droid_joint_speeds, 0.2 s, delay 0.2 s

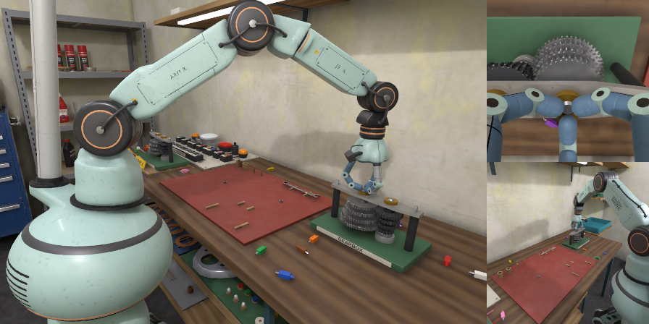R joints 46 45 71 7 59 -94, 420 -446 934, 1 -1 -100, 70 71 0, 11, tips 0 -13 131, 12 6 131, -12 7 132. Torso joints 276. Base. Camera -362 -630 1246, 76 58 -30, 61 -79 1

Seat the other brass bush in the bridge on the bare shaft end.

[0.00, 0.04, 0.00, 0.00, -0.03, 0.00, 1.00, 0.000, 0.016, -0.011, -0.025, -0.013, -0.017, 0.025, -0.013, -0.014, -0.002, 0.000, 0.000, 0.00]
